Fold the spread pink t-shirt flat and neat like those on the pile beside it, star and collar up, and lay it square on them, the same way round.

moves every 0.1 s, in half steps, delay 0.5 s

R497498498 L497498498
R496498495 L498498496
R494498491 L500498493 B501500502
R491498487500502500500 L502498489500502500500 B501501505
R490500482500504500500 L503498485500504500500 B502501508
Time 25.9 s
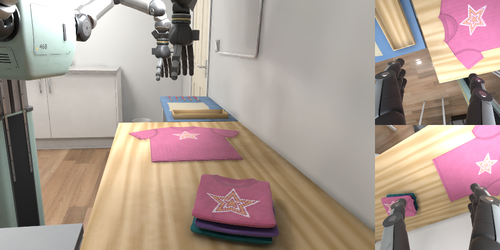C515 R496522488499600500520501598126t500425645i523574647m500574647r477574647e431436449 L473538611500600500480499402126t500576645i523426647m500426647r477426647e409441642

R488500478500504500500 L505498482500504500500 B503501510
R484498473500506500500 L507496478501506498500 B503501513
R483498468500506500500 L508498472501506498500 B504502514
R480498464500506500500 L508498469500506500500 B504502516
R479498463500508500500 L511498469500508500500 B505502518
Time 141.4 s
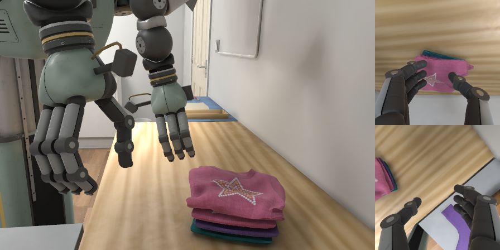C515 R475538338523597487451500413066t500457645i523542647m500541646r477542647e398442316 L499556406526596494506505600044t500532645i523470647m500470647r477470647e520448459

R483498486500506500500 L497500482500506500500 B495497517
R481498485498508499500 L500500478500508500500 B494497518
R479498484498508499500 L498498477500508500500 B494497520
R478496483500508500500 L496498476500508500500e489496481 B494496521
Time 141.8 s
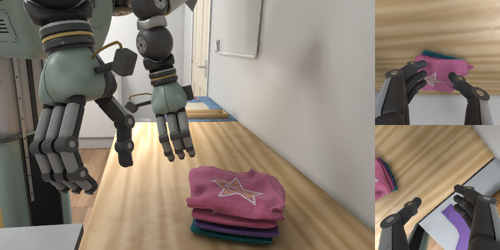C515 R475538338523597488451500413066t500457645i523542647m500541646r477542647e398443315 L499556406526596494506505600044t500532645i523470647m500470647r477470647e517448462

R476498482500508500500 L497498475500510500500 B494495522
R474498481500510500500 L498498473498510499500 B494495523
R475498479499510502500 L497498472498508499500 B493496523
R477498480499510502500 L498498473500508500500 B493496523
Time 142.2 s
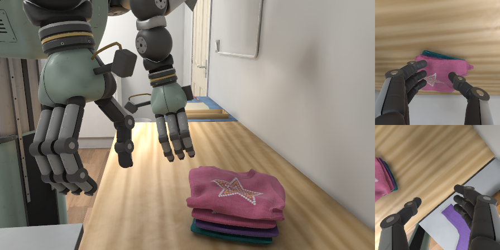C515 R475538338523597487451500413066t500457645i523542647m500541646r477542647e398445314 L499556406526596494506504600044t500532645i523470647m500470647r477470647e513449465

R475498484500510500500 L497498475500510500500 B493495524
R475498484500508500500 L497498475500510500500 B493495524
R475498479500508500500 L497498472500510500500 B493496523
R475498479500510500500 L496498473499510502500 B494496522
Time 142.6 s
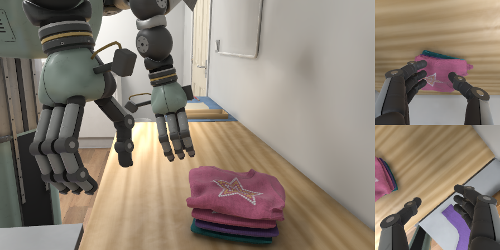C515 R475538338523597488451500413066t500457645i523542647m500541647r477542647e399447312 L499556406526596494505505600044t500532645i523470647m500470647r477470647e507449468

R478498483498510499500 L496498476497508501500 B494496522
R479498484498508499500 L499500476498508499500 B494496522
R479498484500508500500 L498500477500508500500 B494496520
R479498484500508500500 L497498479500506500500 B494496518
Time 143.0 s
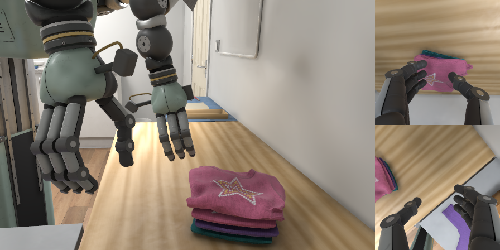C515 R475538339523597488451500413066t500457645i523542647m500541646r477542647e399450311 L500556407526596495505504600044t500532645i523470647m500470647r477470647e500449471

R481498485500506500500 L496498481500506500500 B495496517
R481498488500506500500 L497498482500506500500 B496497516
R487498491499506502500 L500498486498506499500 B496498514
R490498494499504502500 L500498488498506499500 B496498512
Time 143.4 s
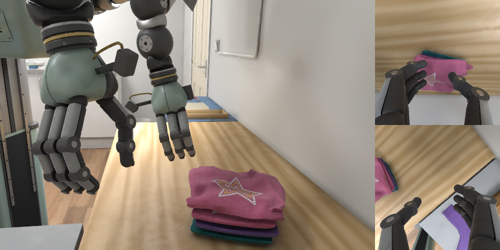C515 R476538339523596488451500413066t500457645i523542647m500541646r477542647e400453310 L500556407526596494505505600044t500532645i523470647m500470647r477470647e495450474

R489496495500504500500 L498498492 B497498510
R489496495 L495498492500502500500e493496486 B498498507
R492498495500502500500 L496498495500502500500 B498499505
L499498497 B499499504
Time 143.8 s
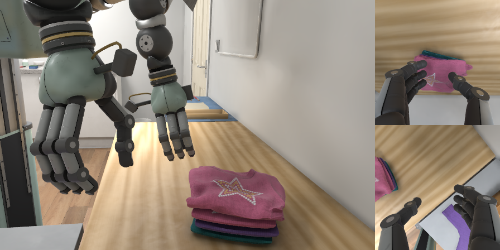C515 R475538339523597488451501413066t500457645i523542647m500541646r477542647e400455309 L499556407526597494505505600044t500532645i523470647m500470647r477470647e491451476

hold
hold
hold
hold
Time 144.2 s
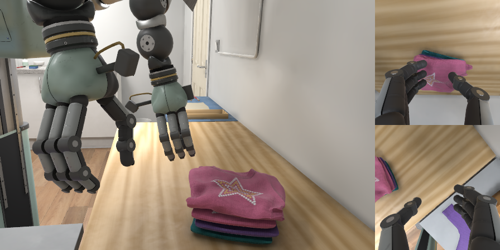C515 R476538339523597488451500413066t500457645i523542647m500541646r477542647e400457308 L499556407526596494505505600044t500532645i523470647m500470647r477470647e488450476

hold
hold
hold
hold
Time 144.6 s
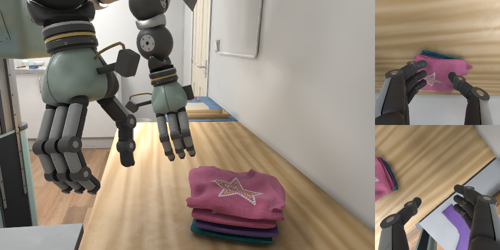C515 R476538339522597488452500412066t500457645i523542647m500541646r477542647e401457308 L500556407526596494505505600044t500532645i523470647m500470647r477470647e488450476

Re502508501 Le498506499
hold
Re500514500 L498496503e499508502
Re502514501 Le499508502
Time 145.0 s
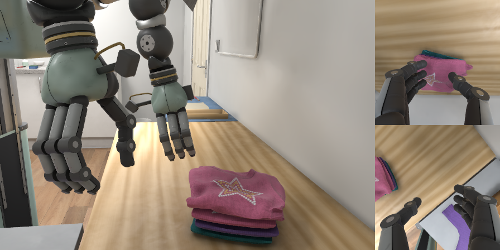C515 R476538339522597488452500413066t500457645i523542647m500541646r477542647e401457308 L500556407526596494505505600044t500532645i523470647m500470647r477470647e488450476

R498496503e502516501 Le499510502
Re502514501 Le497508501
Re502512501 Le497510501
Re501506503 Le497512501
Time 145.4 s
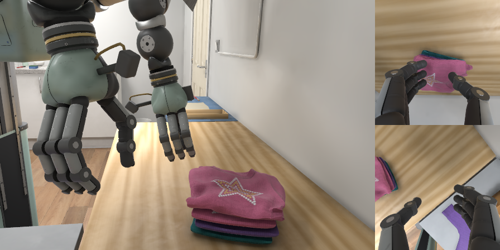C515 R476538339522597488452500413066t500457645i523542647m500541647r477542647e400459308 L500556407526596494505505600044t500532645i523470647m500470647r477470647e488451476

Re501500503 Le497512501
Re501502503 Le497512501
Re501502503 Le497510501
Re498502503 Le497512501
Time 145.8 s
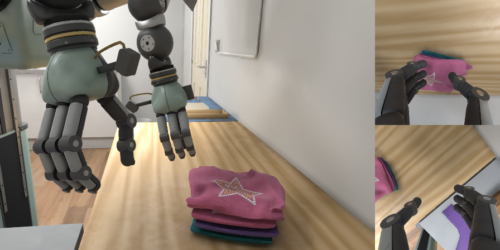C515 R476538339523597488452500413066t500457645i523542647m500541646r477542647e400462308 L500556407526596494505505600044t500532645i523470647m500470647r477470647e487452477

Re498502503 Le497512501
Re500502504 Le497510501
R498498503
Re501500503 Le498508499
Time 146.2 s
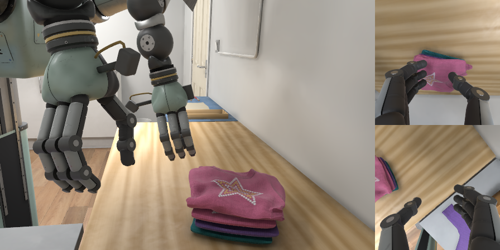C515 R476538339523597488452500413066t500457645i523542647m500541646r477542647e400463309 L500556407526596494505505600044t500532645i523470647m500470647r477470647e487454478

hold
Re499502502 Le498508499
R499498502
hold
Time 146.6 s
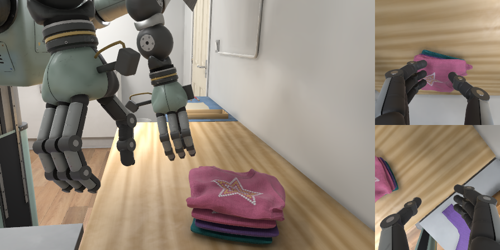C515 R476538339522597488451500413066t500457645i523542647m500541646r477542647e399463309 L500556407526596494505505600044t500532645i523470647m500470647r477470647e487456479

L499498502
hold
hold
hold
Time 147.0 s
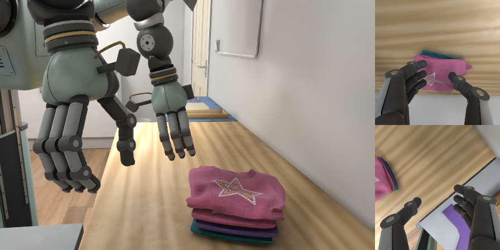C515 R476538339522597488451500413066t500457645i523542647m500541647r477542647e399464310 L500556407526596494505505600044t500532645i523470647m500470647r477470647e486457479

L496500502
L491502499498502503500
L484504495496504507500
L476504489492506509500e513526513
L466506486489506514500e519540519
L463506483486508517500e520544525
L460504481483510520500e521554530
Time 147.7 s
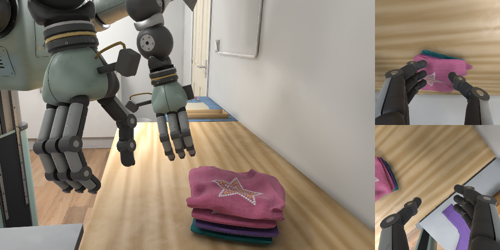C515 R476538339522597488452500413066t500457645i523542647m500541646r477542647e399464310 L499556407525597494505505600044t500532645i523470647m500470647r477470647e487458479

L457500477480510520500e523564538
L461496480477510521500e521572542
L464490482474510522500e520576551
L472486484472508522500e514584552
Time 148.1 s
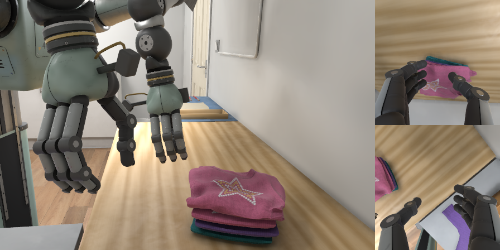C515 R476538339522597488452500413066t500457645i523542647m500541646r477542647e399464310 L494557404516598487508512599044t500532645i523470647m500470647r477470647e490464484

Re500498500 L482484491468504520500e505592558
L494484498468502517500e499598564
L507482507469500516500e490596567
L519488519471496512500e482598569
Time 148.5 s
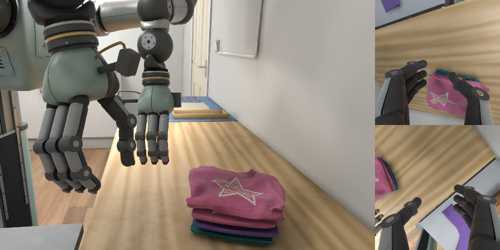C515 R476538339522597488452500413066t500457645i523542647m500541646r477542647e399464310 L484557398497595468513532594044t500532645i523470647m500470647r477470647e495479493

L531492529470492509500e474594574
L540498542472490506500e466590576
L545504552476486504500e457584575
L548512562481484500500e451576573
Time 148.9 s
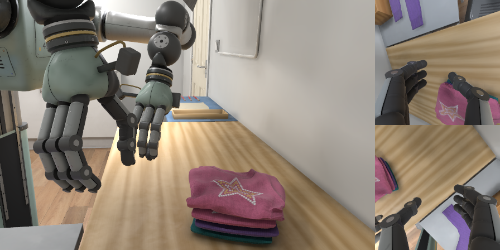C515 R476538339522597488452500413066t500457645i523542647m500541646r477542647e399463310 L482553396485585450509552585044t500532645i523470647m500470647r477470647e495500507

L548518569483484496500e446568570
L546524577488484497500e443560566
L543530582492484495500e443550563
L538530581495484492500e446538558
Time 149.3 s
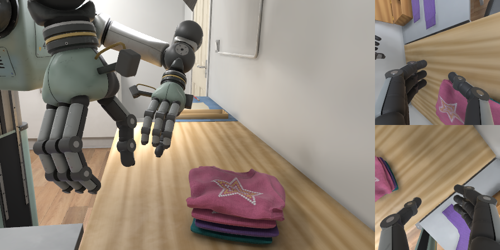C515 R476538339522597488452500413066t500457645i523542647m500541646r477542647e399464310 L490552403484572432500569572044t500532645i523470647m500470647r477470647e488519524

L534530581498486492500e447530554
L527528577500488493500e452524545
L521526568502488494500e458518540
L516522560503490495500e464514534
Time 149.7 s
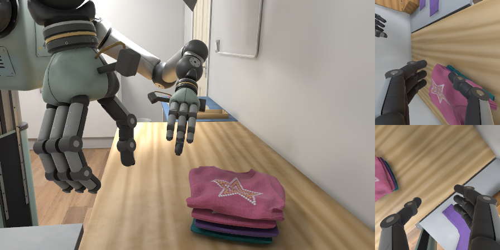C515 R476538339522597488452500413066t500457645i523542647m500541646r477542647e399464310 L501556418494564423493576564044t500532645i523470647m500470647r477470647e475533539

L511516550503494495500e472508525
L507512538502496497500e479506518
L504508524501496498500
L500504512
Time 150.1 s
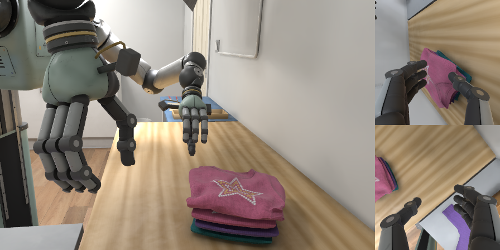C515 R476538339522597488452500413066t500457645i523542647m500541646r477542647e399464310 L509564436507563423490577563044t500532645i523470647m500470647r477470647e464538550

L500500504
hold
hold
hold
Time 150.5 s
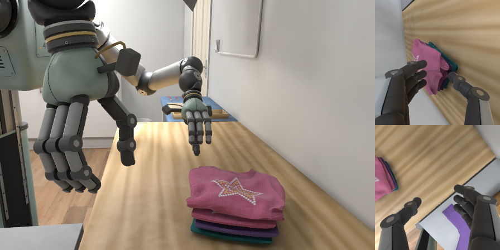C515 R476538339522597488452500413066t500457645i523542647m500541647r477542647e399464310 L512567444511564424490577563044t500532645i523470647m500470647r477470647e459540555

L497498501
hold
L496498502
L497498505
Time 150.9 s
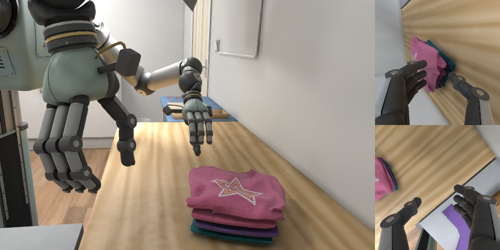C515 R476538339522597488452500413066t500457645i523542647m500541646r477542647e399464310 L512567445512564424490577563044t500532645i523470647m500470647r477470647e459539555

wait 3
L498510496494500498500t500499500i500501500m500501500r500501500
L497520493489500498500t500495499i500503499m500503499r500503499
L497526493488500497500t500498500i500502500m500502500r500502500
R496498502 L499524494486500496500t500496500i500502500m500502500r500503500
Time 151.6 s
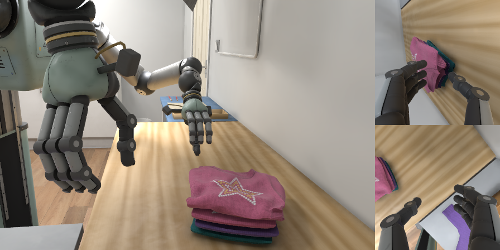C515 R476538339522597488452500413066t500457645i523542647m500541647r477542647e399464310 L512567446512564424490577563044t500532645i523470647m500470647r477470647e459539556

L497524493485500497500t500500501r500501500
L497524493485500497500t500498500i500501500m500501500r500501500
L495524492485500497500t500493498i500504499m500504499r500504499
L497524493488500497500t500499500i500501500m500501500r500501500
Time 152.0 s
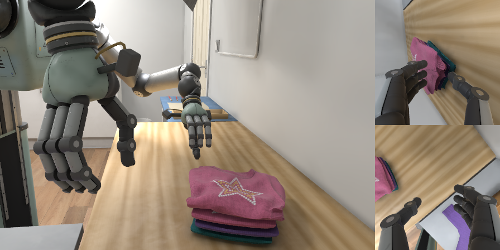C515 R476538339522597488452500413066t500457645i523542647m500541646r477542647e399464310 L512571444512559420491580559039t500529644i523472646m500472646r477472646e455542556

L498518492492500497500t500495499i500502500m500503500r500502500
L500512488t500502501i500500501m500500501r500500501
L501506487
L501506484
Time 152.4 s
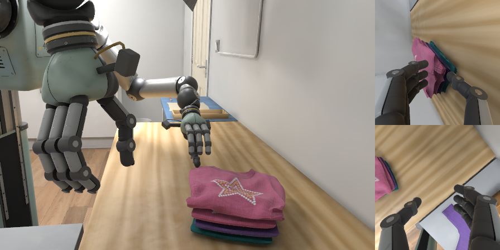C515 R476538339522597488451500413066t500457645i523542647m500541646r477542647e399464310 L511576442513550414492587549035t500527644i523474646m500473646r477474646e449547556

L501506487
L501506487
L500506486
L500506486
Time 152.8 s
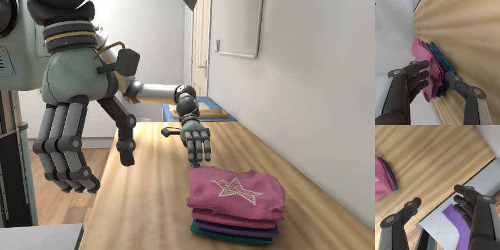C515 R476538339522597488451500413066t500457645i523542647m500541646r477542647e399464310 L512579439514547413493588546033t500526645i523475647m500474647r477475647e448549554

L500504493
hold
hold
hold
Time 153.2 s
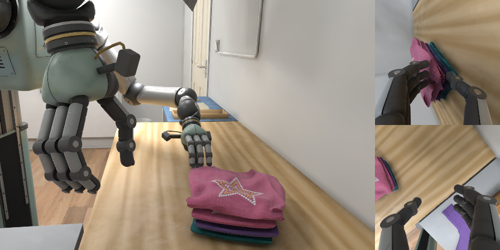C515 R476538339522597488452500413066t500457645i523542647m500541646r477542647e399464310 L512581436514547413493588546034t500527645i523475647m500474647r477475647e449550551

hold
hold
L501500503
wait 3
L498498499t500499500i500502500m500502500r500501500
L498498496t500498500i500503500m500503500r500503500
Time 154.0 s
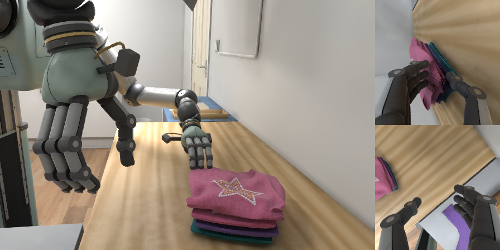C515 R476538339522597488452500413066t500457645i523542647m500541646r477542647e399464310 L512582435514547413493588546034t500527645i523475647m500474647r477475647e449550550

Lt500499500i500501500m500501500r500502500
Lt500494499i500504499m500504499r500504499
Lt500499500i500502500m500502500r500502500
Lt500498500i500502500m500502500r500502500
Lt500495499i500503499m500503499r500503499
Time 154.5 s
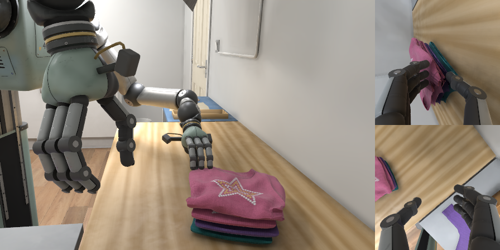C515 R476538339522597488451500413066t500457645i523542647m500541646r477542647e399464310 L512582434514547413493588546032t500526645i523476647m500476647r477476647e449550549

L499498502i500503499r500504499
Li500503499m500503499
Lt500496499i500502500
Li500502500m500502500r500502500
Lm500502500
Lt500497499i500502500m500502500r500502500
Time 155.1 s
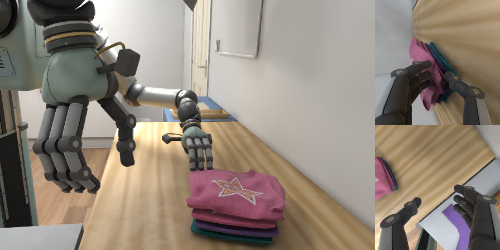C515 R476538339522597488452500413066t500457645i523542647m500541646r477542647e399464310 L512582434514547413493588546024t500521644i523480646m500480646r477481646e449551549

Lt500496499i500502500m500502500
Lt500496499i500502500m500503500r500502500
Lt500495499i500502500r500503500
Lt500495498i500503499m500503499r500503499
Lt500498500i500501500m500501500r500501500
Li500501500m500501500r500501500
hold
Lm500501500
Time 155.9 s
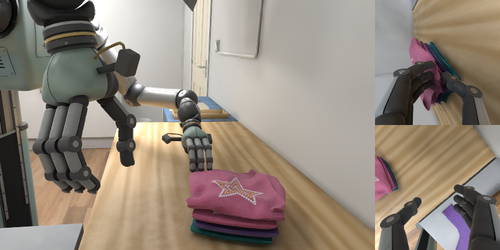C515 R476538339522597488452500413066t500457645i523542647m500541647r477542647e399464310 L513582434514547413493588546013t500516643i523485646m500485646r477485646e449550549

Lt500499500i500501500m500502500r500501500
hold
Lr500501500
Lt500498500i500501500r500501500
hold
Lm500501500r500501500
Li500501500r500502500
Lm500502500
Lt500498500i500501500
Li500501500
L498496503i500501500
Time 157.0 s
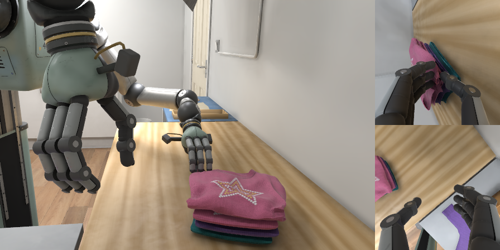C515 R476538339522597488452500413066t500457645i523542647m500541646r477542647e399464310 L513582434514547413493588546009t500514644i523488646m500487646r477488646e449550549

L496492514t500497499i500501500m500502499r500502499
L494490525i500501500
L492488531t500497499i500502500m500503499
L492488531t500497499r500502500
L492486531t500496499i500502500r500502500
L492486528t500496498i500502499m500503499r500503499
L491476525t500495498i500503499m500504499
